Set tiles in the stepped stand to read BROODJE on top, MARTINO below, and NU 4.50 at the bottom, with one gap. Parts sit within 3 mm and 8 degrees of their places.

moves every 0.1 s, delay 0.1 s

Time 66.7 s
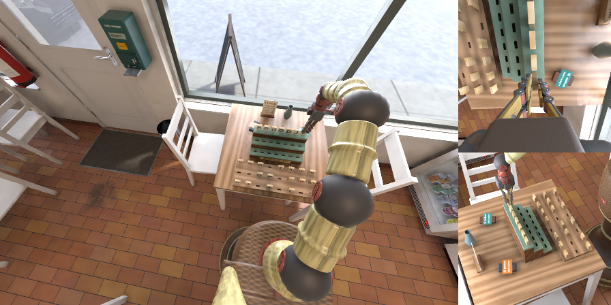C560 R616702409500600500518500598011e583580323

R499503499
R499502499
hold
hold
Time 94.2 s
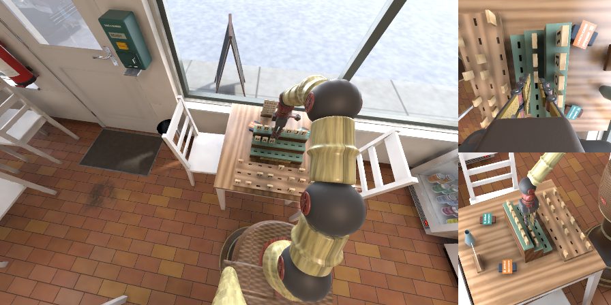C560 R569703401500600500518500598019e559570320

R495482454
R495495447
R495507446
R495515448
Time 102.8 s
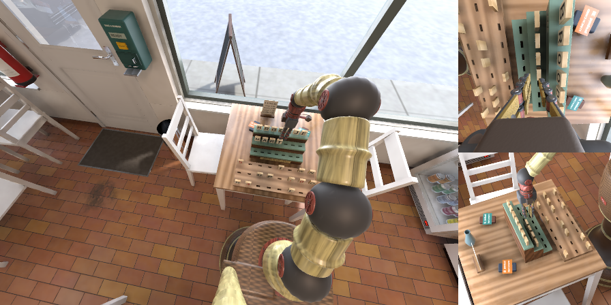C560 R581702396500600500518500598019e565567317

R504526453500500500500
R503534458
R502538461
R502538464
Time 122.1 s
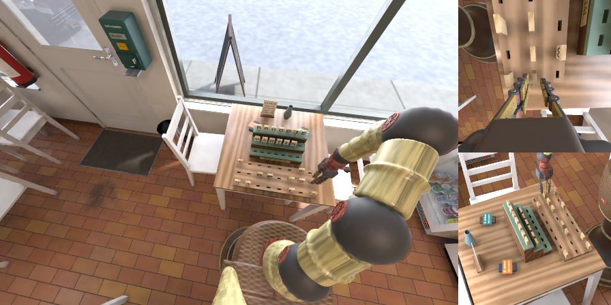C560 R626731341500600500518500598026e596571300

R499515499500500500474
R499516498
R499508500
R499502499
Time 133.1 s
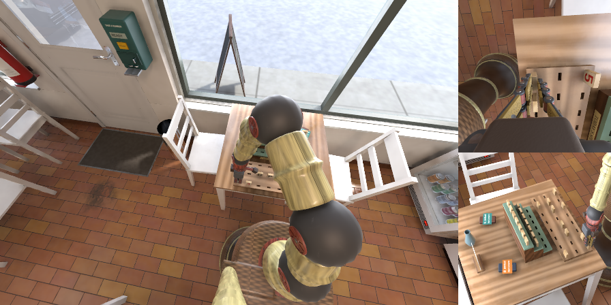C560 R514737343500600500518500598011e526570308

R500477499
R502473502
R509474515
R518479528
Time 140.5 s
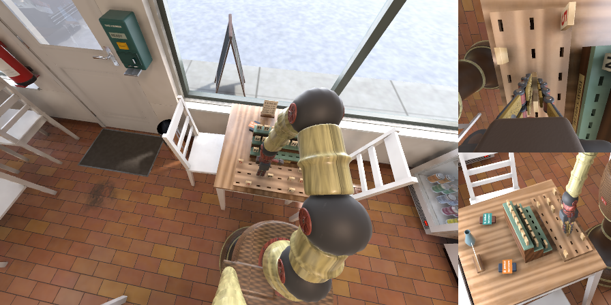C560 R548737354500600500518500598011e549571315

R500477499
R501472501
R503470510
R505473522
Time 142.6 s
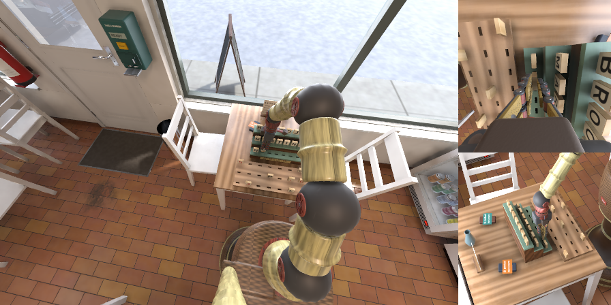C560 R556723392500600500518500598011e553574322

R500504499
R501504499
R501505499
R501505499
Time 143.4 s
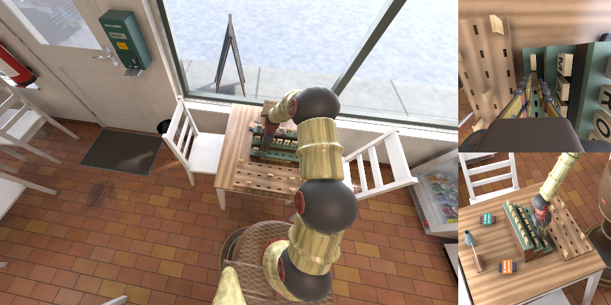C560 R556727392500600500518500598011e553578324

hold
R501501499
hold
hold
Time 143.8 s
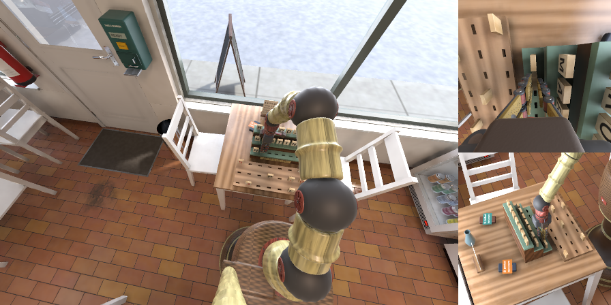C560 R556729392500600500518500598011e553579325

R500498499
hold
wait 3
R500498499500500500510
R500498499500500500508
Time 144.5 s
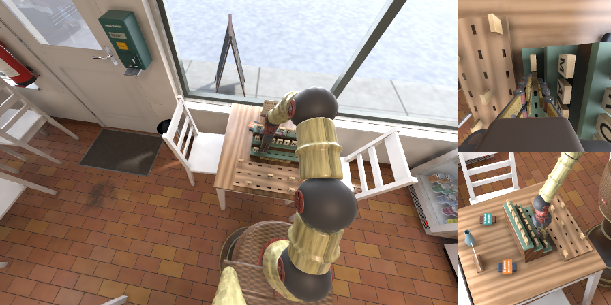C560 R556729392500600500518500598011e553579325

hold
hold
hold
R501498499
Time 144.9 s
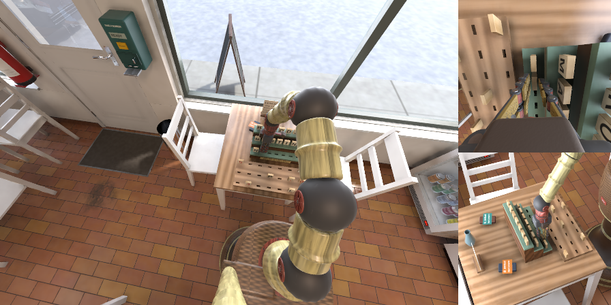C560 R555729392500600500518500598021e553579325

R501495499
R501491499
R501484499
R501479498
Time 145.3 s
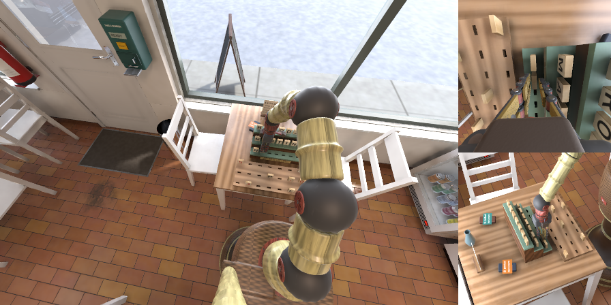C560 R555727392500600500518500598019e553578324

R500472497
R498468492
R492466484500500500507
R486470470
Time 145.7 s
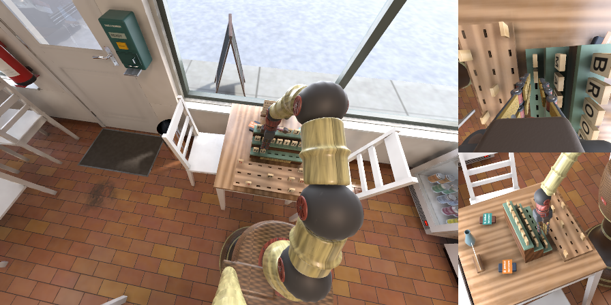C560 R555716390500600500518500598019e552571319

R481478459
R478488453
R477498452
R477505453
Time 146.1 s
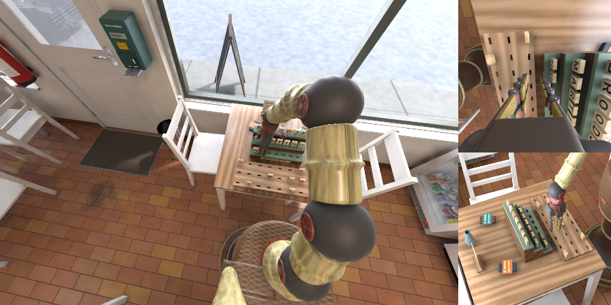C560 R546709374500600501518499598026e549560309

R478510454
R479514454
R479518455
R480522457
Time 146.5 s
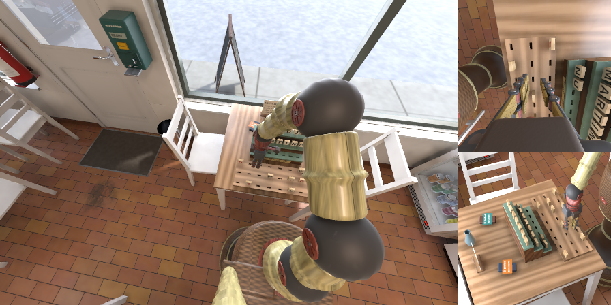C560 R537714356501600500518500598026e543556302

R483527461
R486529468
R491527478
R495521488
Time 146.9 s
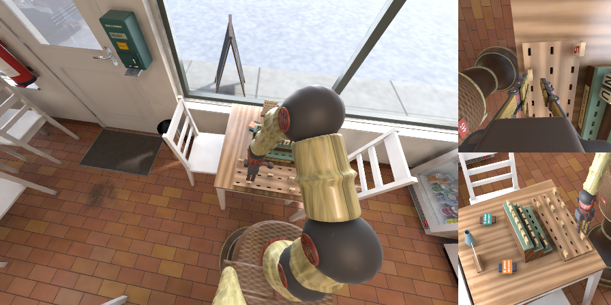C560 R530726342500600500518500598026e538559302

R499513495
R500505498
hold
hold
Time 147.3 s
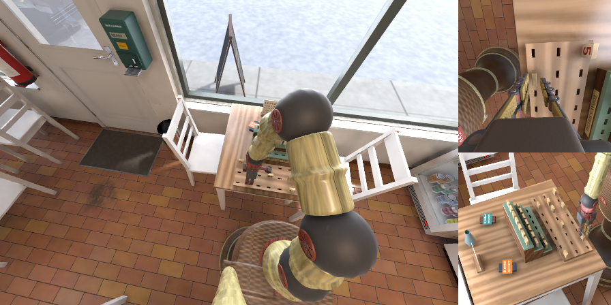C560 R529731340500600500518500598026e536564305

R501507498
R501516498500500500474
R501516498
R500508500
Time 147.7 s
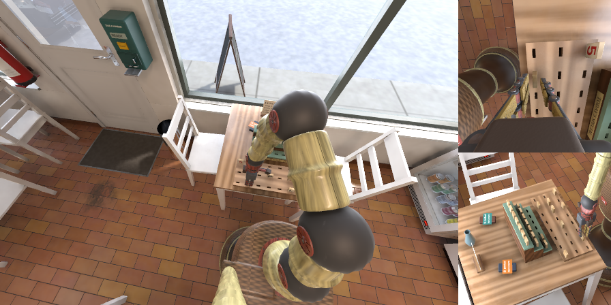C560 R529736340500600499518500598026e536566308

R500502499
hold
hold
R501498499
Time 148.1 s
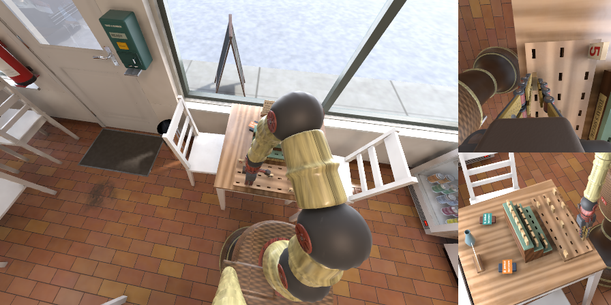C560 R529737340500600500518500598012e535569309

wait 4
R501498499
hold
hold
R501493499
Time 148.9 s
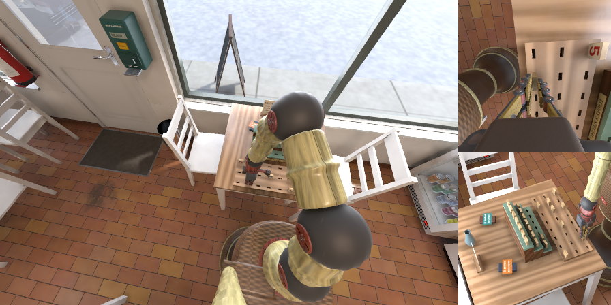C560 R529737340500600500518500598011e536568309

R501486499
R501478499
R503474501
R512475511
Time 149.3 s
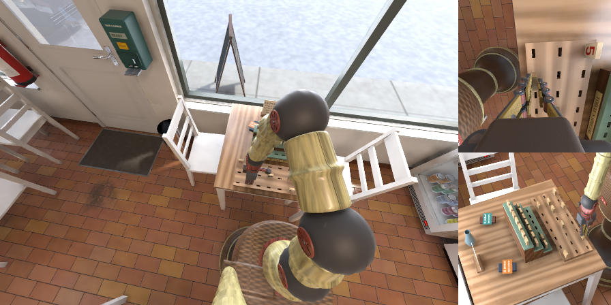C560 R529733340500600500518500598011e536565306

R523479522
R533484532
R538487536500500500500
R539488538
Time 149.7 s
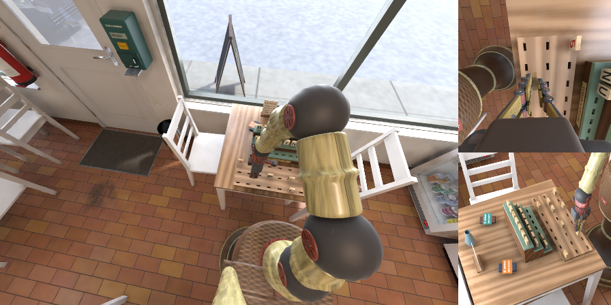C560 R537724348500600499518501598011e543560305

R538489537
R538490536
R539491537
R539492538
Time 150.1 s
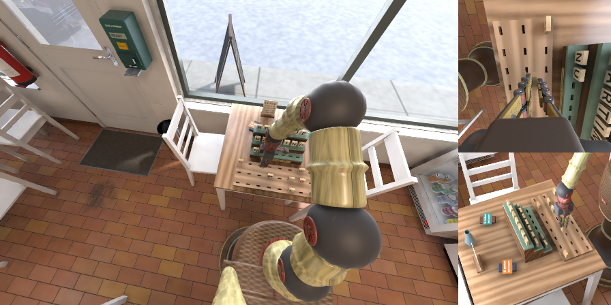C560 R553720363499600499518501598011e552562308

R539493538
R538495536
R537497535
R530501528
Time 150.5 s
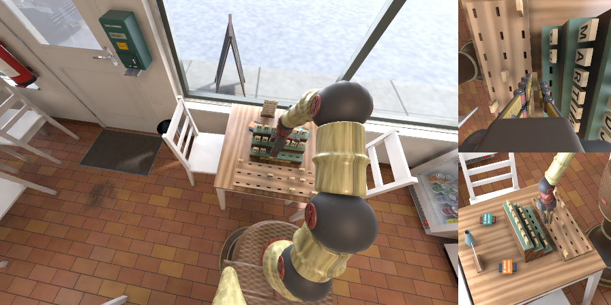C560 R568718379500600499518501598011e560567314

R522505521
R512509510
R504510503501500500500
R500507499
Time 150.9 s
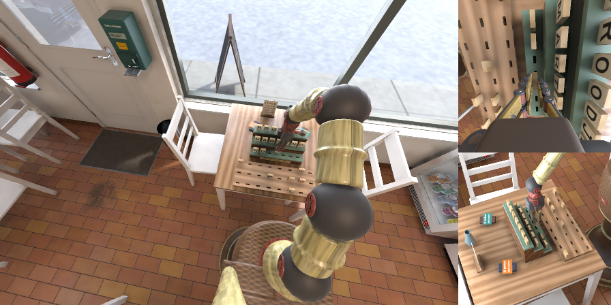C560 R578720388500600499518501598011e565573319

hold
hold
hold
hold
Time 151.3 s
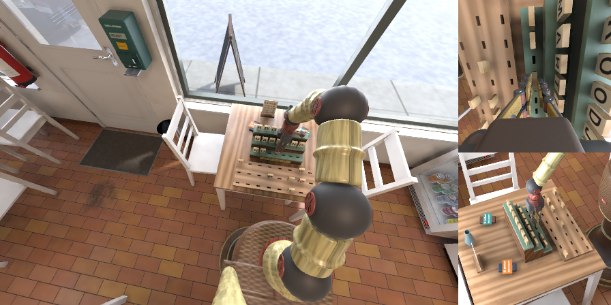C560 R578722388500600500518500598011e565574320

R501501499
R501503499
R500505498
R500504498
R500504498
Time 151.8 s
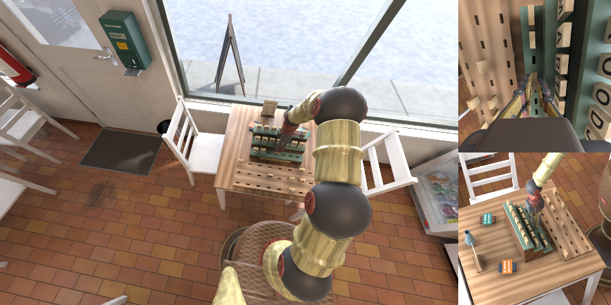C560 R578724388500600500518500598011e565575320

R501504499
R501505499
R501504499
R500504499
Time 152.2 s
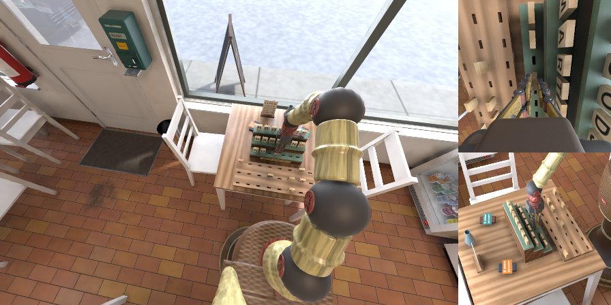C560 R578726388500600500518500598011e566577321

R500504499
R500504498
hold
hold
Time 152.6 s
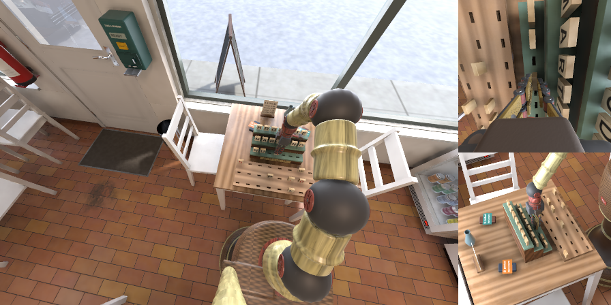C560 R578729388500600500518500598011e566578322

R501498499500500500510
R501498499500500500508
hold
hold
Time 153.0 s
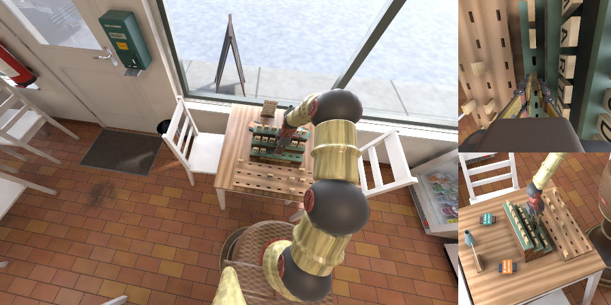C560 R578729388500600500518500598012e566578322

hold
hold
hold
R500494499
R500488499
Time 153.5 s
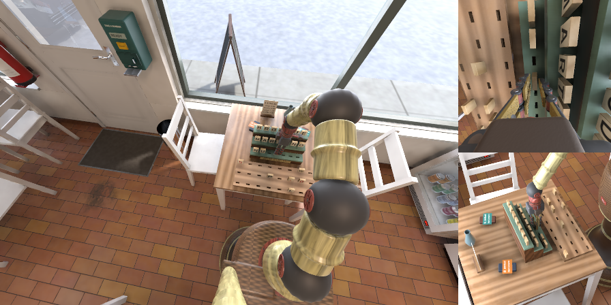C560 R578729388500600500518500598019e566578322

R501481500
R501476498
R503470494
R505467488500500500507
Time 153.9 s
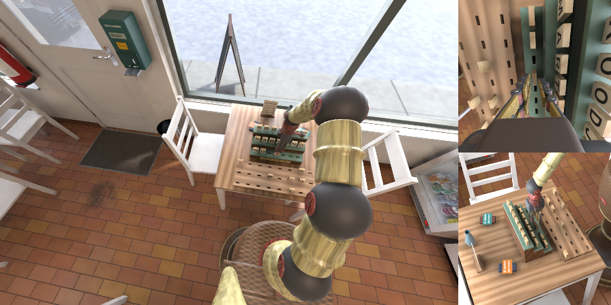C560 R578721387500600500518500598019e565574320

R511469476
R516475463
R519486454
R520496452
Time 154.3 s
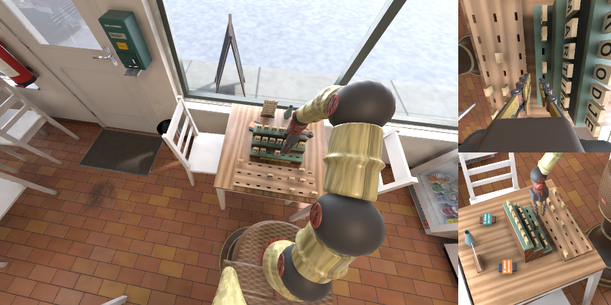C560 R583710377500600501518499598019e566564310

R520507452
R520513454
R518521456
R516527460
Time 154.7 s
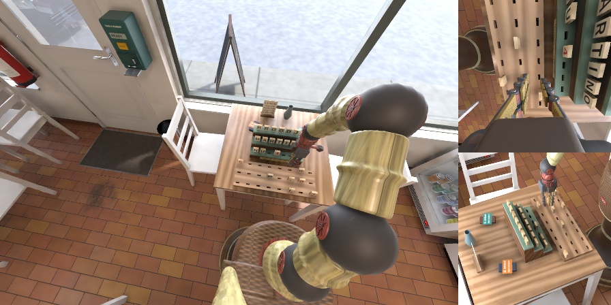C560 R591714358500600501518500598026e571559302

R512531469
R508532478
R504527488
R502519494
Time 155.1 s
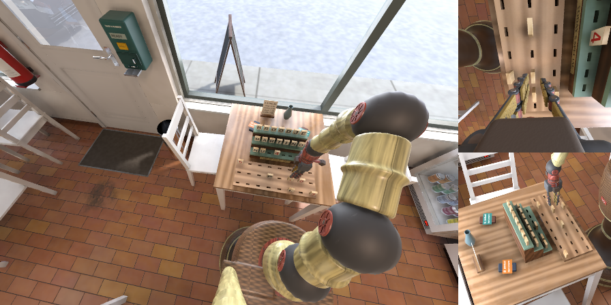C560 R595727347500600500518500598026e576564303

R501508498
R499502498
hold
hold
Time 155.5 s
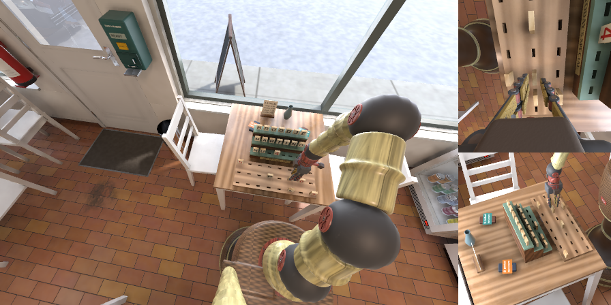C560 R595731346500600500518500598026e578568305

hold
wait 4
R499508499
R499516499500500500474
R499516499
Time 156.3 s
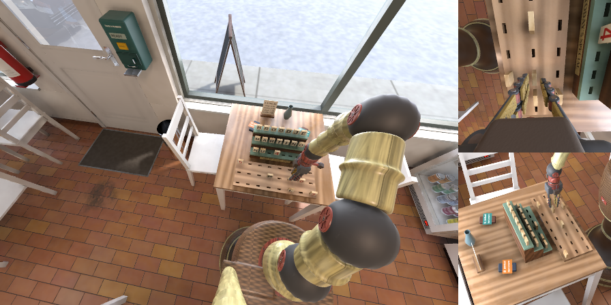C560 R595732347500600500518500598026e578568306

R500508500
R500502499
R500500498
hold
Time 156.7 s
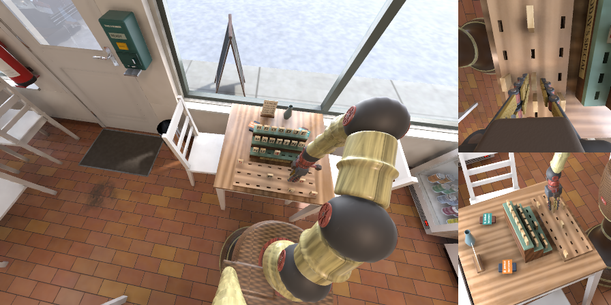C560 R595737346500600500518500598025e579572308

hold
hold
hold
R500493499
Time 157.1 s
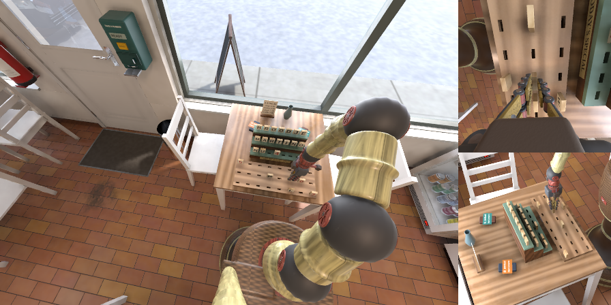C560 R595737346500600500518500598011e579572309

R500486499
R500477499
R499473501
R498474513
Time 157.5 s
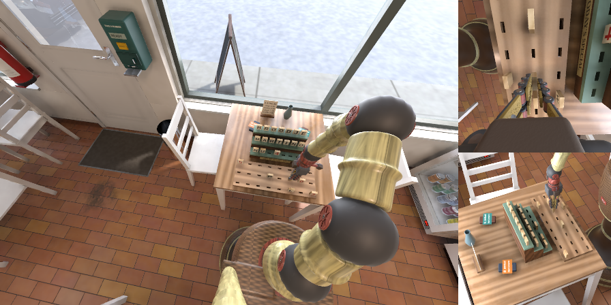C560 R595733346500600500518500598011e578569306

R496479526
R495484539
R494486544
R493487546
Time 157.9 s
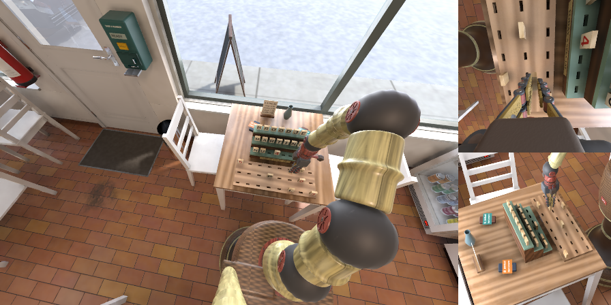C560 R594724356500600500518500598011e575565306

R493488546
R493490545
R493492542
R495496535
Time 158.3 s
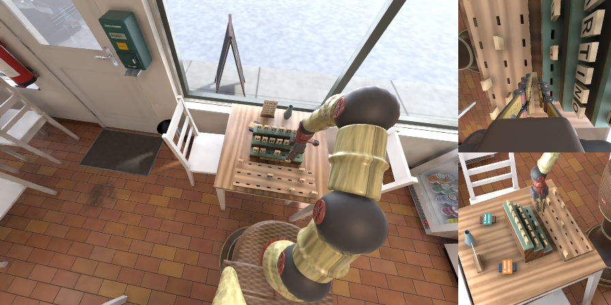C560 R591720375500600499518501598011e572569312

R496500526
R498506514
R500509504
R501507498
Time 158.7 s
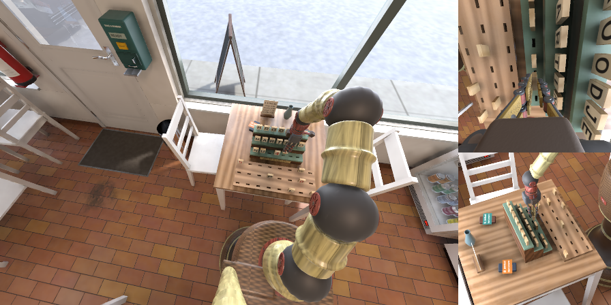C560 R589720386500600499518501598011e571573318

hold
R500499499
hold
hold
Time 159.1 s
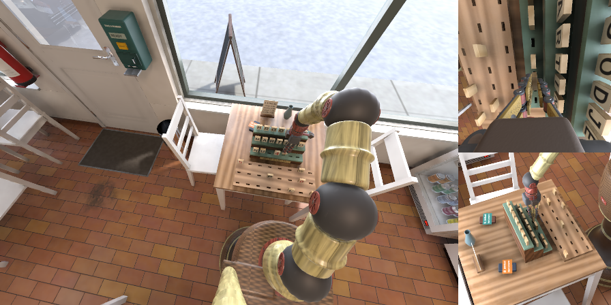C560 R589722386500600500518500598011e571575319

R500501499
R500503499
R500505498
R500505499
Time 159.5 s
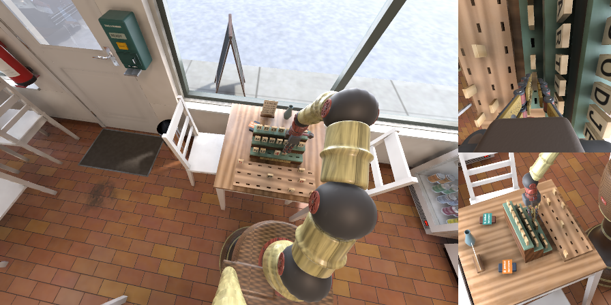C560 R589723386500600500518500598011e571575319

R500504499
R501504499
R501504499
R500505499
